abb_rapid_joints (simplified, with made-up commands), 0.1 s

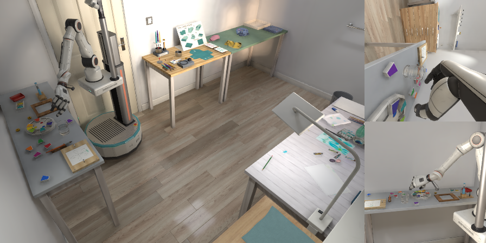R joints -32 9 129 -21 -25 -37, 593 342 137, 79 -1 -61, 3 100 3, 49, tips 21 18 176, 21 115 178, 8 62 105, -14 57 93, -30 55 84. Torso joints 508. Base. Camera 1028 1972 1196, -58 -51 -64, -66 75 0
MoveAbsJ [-31.7,9.1,128.9,-20.7,-24.9,-37.2], v10, fine, tool0;
g_MoveTo 49.1;
Set_thumb [21.0,17.8,176.2];
Set_index [21.0,114.7,178.2];
Set_middle [8.4,61.8,105.1];
Set_ring [-13.9,56.8,92.9];
Set_little [-30.3,55.4,84.2];
Set_torso [508.1];
Set_base [0.0,0.0,0.0];

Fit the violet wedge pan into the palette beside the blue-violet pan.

MoveAbsJ [-35.7,6.8,135.6,-12.9,-29.7,-42.2], v400, fine, tool0;
Set_thumb [21.1,18.0,176.2];
Set_index [20.8,114.8,178.2];
Set_middle [8.3,61.9,104.8];
Set_ring [-14.0,57.0,93.1];
Set_little [-29.7,55.6,84.0];
Set_base [0.1,0.1,0.0];
